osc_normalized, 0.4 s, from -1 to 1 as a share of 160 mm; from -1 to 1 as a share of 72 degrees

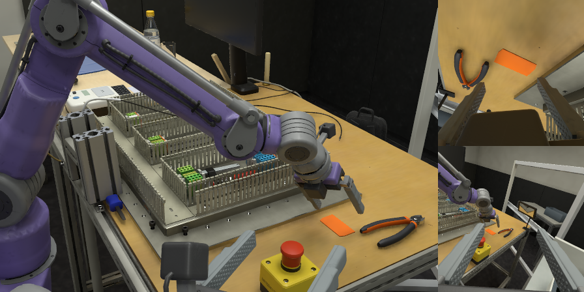R 486 -63 297, 23 97 -7, 96 -22 17, 80. L 531 424 42, 35 46 -81, -93 28 -25, 80. Camera 520 -428 593, -24 86 -45, 96 27 0

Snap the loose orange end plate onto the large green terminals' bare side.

[0.000, 0.000, 0.000, 0.000, 0.000, 0.000, -1.00, -0.018, -0.026, 0.059, 0.274, 0.020, -0.288, -1.00]
